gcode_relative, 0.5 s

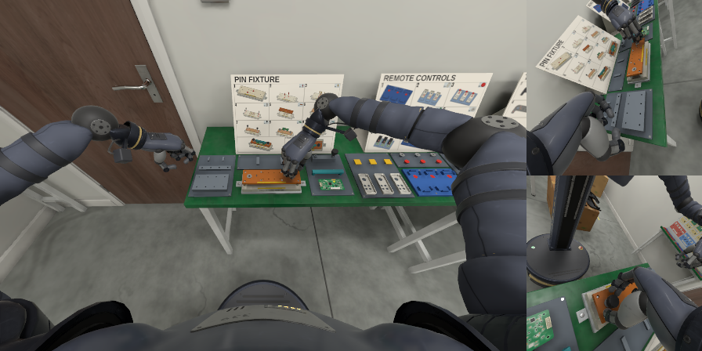R 510 -110 878, 0 1 -100, -64 77 0, 31, tips 15 24 124, 24 69 125, 7 70 125, -10 40 66, -22 39 59. L 493 262 925, 0 0 -100, -58 81 -1, 11, tips 18 -28 106, 17 -66 108, 7 -43 74, -10 -40 66, -21 -39 59. Base. Head 0 52. Camera 126 0 1347, 61 0 -79, 0 -100 0

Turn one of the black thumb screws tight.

T1 G91 G1 X0.1 Y0.3 Z0.4 A0.0 B0.3 C56.9 S30.6
T2 G91 G1 X0.0 Y0.0 Z0.0 A0.0 B0.0 C0.0 S11.6
